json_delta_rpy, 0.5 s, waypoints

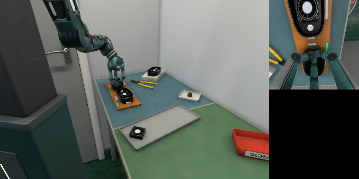R 455 -34 850, 1 0 -100, 2 100 0, 0, tips 0 -7 152, 7 4 152, -6 3 153. Base. Camera -333 -347 1210, 87 23 -43, 24 -97 -4

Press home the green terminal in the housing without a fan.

{"arm": {"position": {"x": -2.7, "y": 1.9, "z": -15.0}, "rotation": {"roll": 0.1, "pitch": 0.5, "yaw": 0.0}, "thumb": {"thumb_x": 0.0, "thumb_y": 5.4, "thumb_z": -2.9}, "index": {"index_x": -6.2, "index_y": -3.6, "index_z": -3.9}, "middle": {"middle_x": 8.9, "middle_y": -4.9, "middle_z": -5.1}}, "base": {"forward": -0.2, "left": 0.0, "turn_left": 0.0}}
